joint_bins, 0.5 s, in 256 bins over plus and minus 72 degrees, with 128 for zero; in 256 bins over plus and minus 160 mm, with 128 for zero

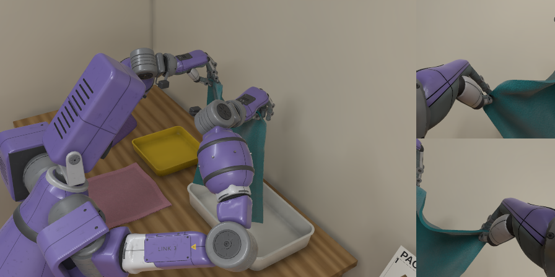R joints 136 47 -65 110 56 -71 51, 577 -110 1329, 62 17 -77, 74 20 64, 0, tips 17 40 125, 22 52 126, 8 50 125, -12 47 122. L joints 115 30 -37 111 36 -95 41, 578 111 1323, 64 -8 -76, -76 10 -65, 1, tips 15 -38 124, 22 -54 126, 1 -53 127, -12 -48 122. Torso joints 409. Base. Camera -189 -965 2022, 48 67 -57, 83 -55 5

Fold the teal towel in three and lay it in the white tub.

121 118 125 97 125 147 111 0 128 128 128 128 128 128 128 128 128 128 128 128 124 122 123 100 117 151 119 0 128 128 128 128 128 128 128 128 128 128 128 128 128 128 128 128
